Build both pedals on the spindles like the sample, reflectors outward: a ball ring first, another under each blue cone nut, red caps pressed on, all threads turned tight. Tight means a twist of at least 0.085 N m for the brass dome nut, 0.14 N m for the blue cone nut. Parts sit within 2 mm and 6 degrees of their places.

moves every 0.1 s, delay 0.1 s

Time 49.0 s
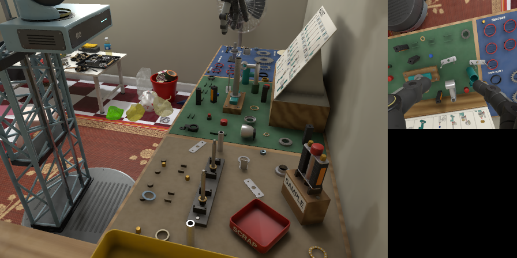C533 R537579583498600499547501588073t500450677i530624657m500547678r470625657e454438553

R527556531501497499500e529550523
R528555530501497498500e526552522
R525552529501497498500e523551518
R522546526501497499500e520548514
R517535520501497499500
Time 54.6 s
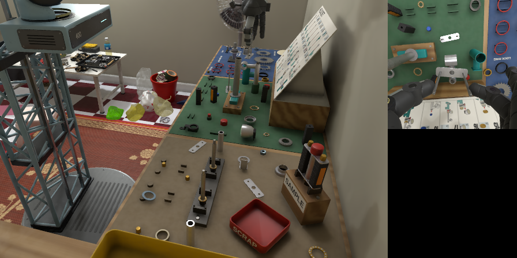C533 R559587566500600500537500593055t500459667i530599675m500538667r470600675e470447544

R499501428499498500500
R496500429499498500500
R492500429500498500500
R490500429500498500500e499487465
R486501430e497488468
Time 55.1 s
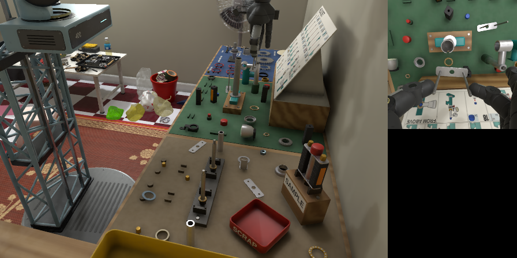C533 R558587528500600501533499594055t500459667i530599675m500538667r470600675e472440524

R484501432499499500500e496488466
R481501431499498500500e495488464
R478500431e494488464
R475500433500498501500e493489465
R474501434
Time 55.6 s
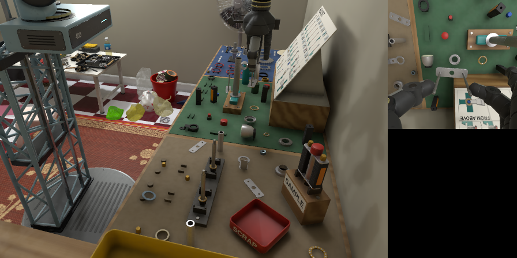C533 R549587492500600501530499595055t500459667i530599675m500538667r470600675e470434505

R473501435499498500500
R471501435
R469500436500499500500
R469501435500498501500e488494465
R470501435e489496467
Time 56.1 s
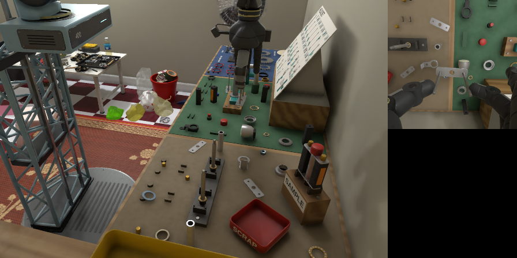C533 R534587457500600501527499596055t500459667i530599675m500538667r470600675e465429485

R470502437499499500500e489497467
R472506441499499500500e491500467
R475512449e496505469
R485518467500499500500e502508477
R493519484
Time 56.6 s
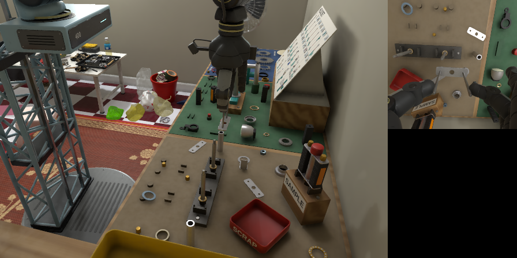C533 R519589426500600501525499597055t500459667i530599675m500538667r470600675e461430466

R497513495
hold
hold
hold
R494504502500499500500
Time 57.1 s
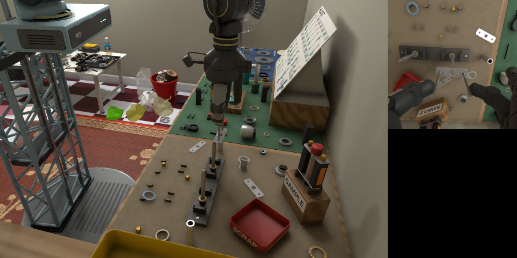C533 R517594421500600501524499597055t500459667i530599675m500538667r470600675e462432462

R488507503501498500500
R488510502
R493510500
R498510501
R500510501500499500500t500510497m500488497
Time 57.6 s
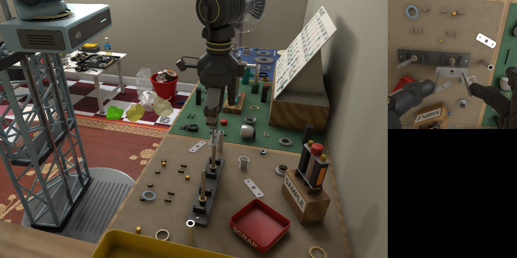C533 R513597422500600501523499597055t500459667i530599675m500538667r470600675e462433460

R500512500
R500516500
R500523500
R500530500
R500534500
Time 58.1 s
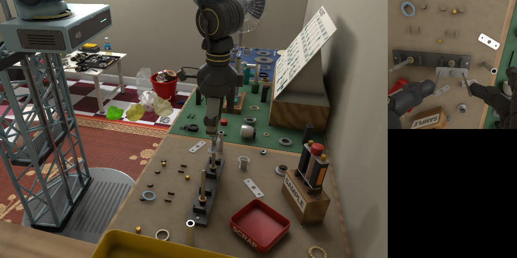C533 R513605422500600501522499598055t500459667i530599675m500538667r470600675e466437457

R500534500
R500527500e511517492
R500519500e507511496
R500512500500500499500e504507497
R499509501
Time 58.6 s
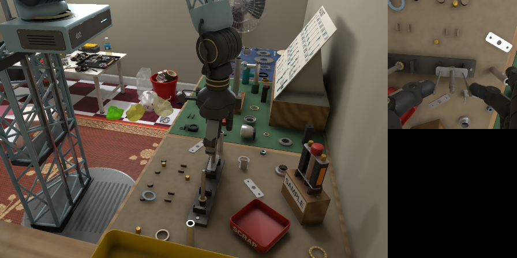C533 R513620422500600501522499598055t500459667i530599675m500538667r470600675e472447452

R499505500
R500502500
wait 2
R500501500t500507498m500491498
Rt500502499m500497499
Rt500500501m500500501
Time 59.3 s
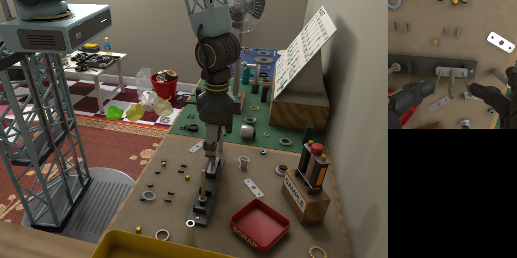C533 R513622422501600501522498598055t500459667i530599675m500538667r470600675e473449451

Rt500499501m500500501
Rt500500502m500500503
Rt500500502m500501503
Rt500500503m500501504
hold
Rm500500501
Rt500498504m500502503
R500498500t500497504m500502503
R500489500i500502499r500502499
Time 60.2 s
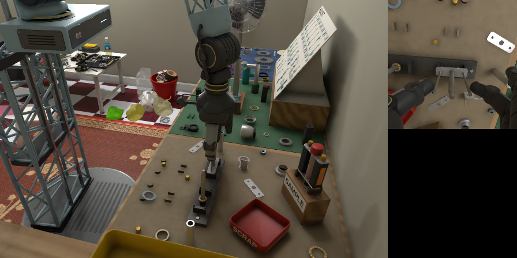C533 R513622422501600501522498598061t500457671i530599675m500541673r470600675e473449451

R500476500t500498501i500513492m500501501r500513492
R499460500i500515491m500501501r500518488
R499446500t500498501i500514490m500503502r500518488
R500436500i500512491r500512491e469459525
R501433502i500506495m500502502r500508493e467460528
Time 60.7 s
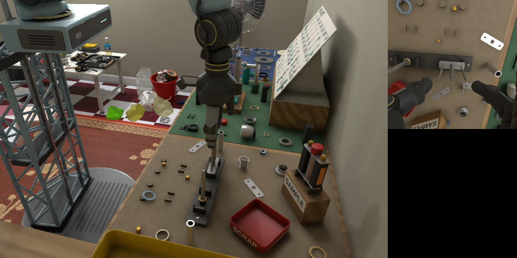C533 R513606422501600501522499598069t500453675i530614666m500545676r470616665e465437456

R502434507e465463529
R503438516i500505496r500504496e466467530
R505454535i500505496r500505496
R510473554500499501500i500505496r500503497
R513490566i500505495r500504496
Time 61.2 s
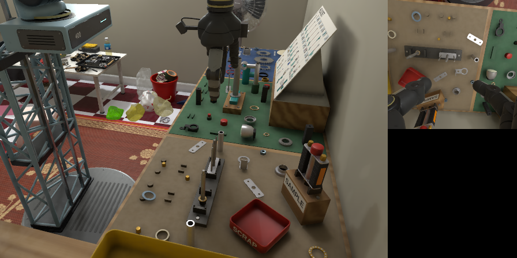C533 R514575427502600501522498598072t500451676i530618663m500547678r470620661e448419471

R512497569500498501500i500504496r500502498
R511500569i500504496
R512501569e501497532
R512502569501499500500e502499532
R512502569500498500500
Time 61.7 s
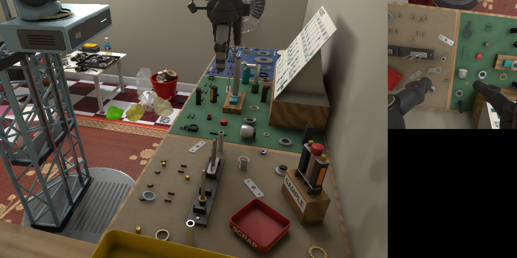C533 R520570465501600501520499598072t500451676i530621660m500547678r470625657e446416488

R512501568500498500500
R512501568i500505496
R512501568501499500500
R512501568501498500500
R512500568i500501499e504507531
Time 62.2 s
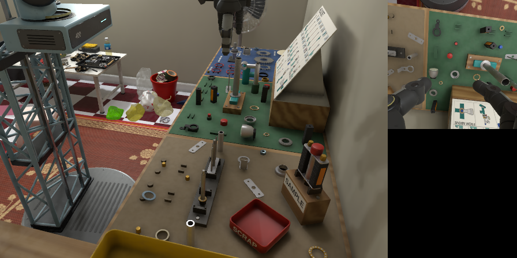C533 R526571501500600500518500598072t500451676i530624658m500547678r470625657e448417504

R511501568500499500500
R511501569500499500500
R512501568500498500500
R512501568
R512502568501499500500
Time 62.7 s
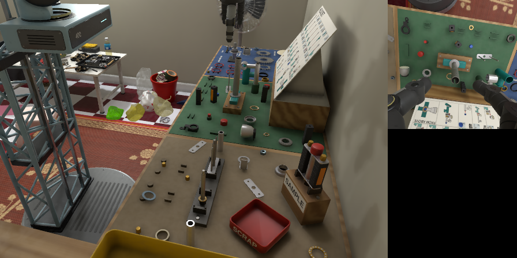C533 R533570537500600500515500599072t500451676i530625656m500547678r470625657e451421521

R512506567501499500500e508517532
R511514563501498500500e511521534
R508534549
R505553531
R503565513
